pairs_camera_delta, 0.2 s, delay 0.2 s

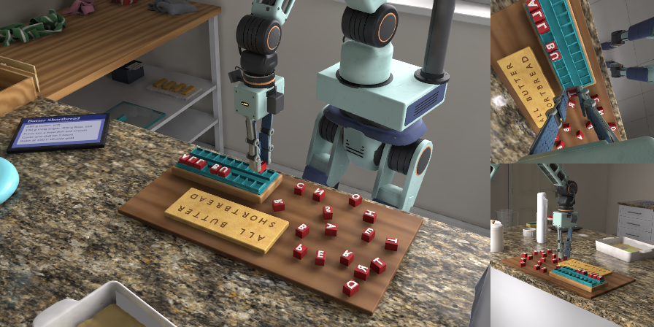R 32 -12 1246, 2 83 55, 61 -45 65, 23. Base. Camera 785, -2 -83 -55

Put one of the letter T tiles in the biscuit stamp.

position x=-60 y=+1 z=+32 rotation rx=+0.0 ry=-5.3 rz=-3.0 grip=-6 | base forward=+0 left=+0 turn_left=+0.0
